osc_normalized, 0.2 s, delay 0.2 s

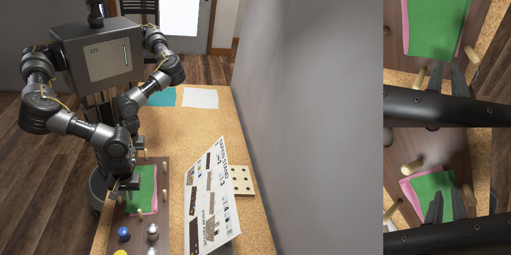R 598 -216 111, 0 0 -100, -61 -79 0, 15. L 436 -95 111, 0 0 -100, -61 -79 0, 16. Base. Camera 1128 -414 934, -55 53 -65, 65 75 6

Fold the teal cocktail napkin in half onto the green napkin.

[0.007, 0.004, 0.020, 0.000, 0.000, 0.000, 0.72, 0.005, 0.010, 0.019, 0.000, 0.000, 0.000, 0.72, 0.000, 0.000, 0.000]
